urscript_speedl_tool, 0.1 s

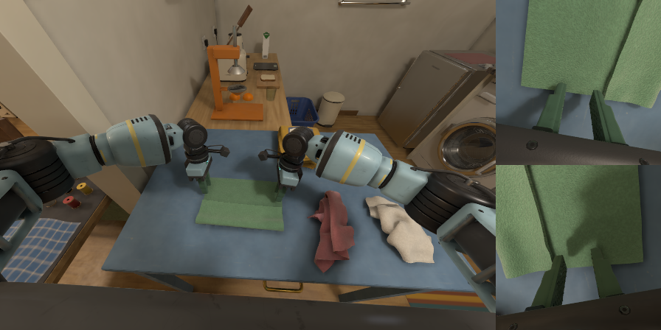R 106 503 318, -16 97 -19, 7 20 98, 31. L -148 499 347, 5 98 -19, -6 -19 -98, 29. Base. Head 3 48. Camera 1334, 0 74 67, 100 0 0

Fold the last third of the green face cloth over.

speedl(in_tool([0.002, 0.078, -0.016, -0.14, -0.21, 0.02]), a=5) # right
rq_move(180) # right
speedl(in_tool([0.014, -0.076, -0.013, 0.09, -0.09, 0.03]), a=5) # left
rq_move(187) # left
set_base([0.000, 0.000, 0.00])
set_head([0.00, 0.00])
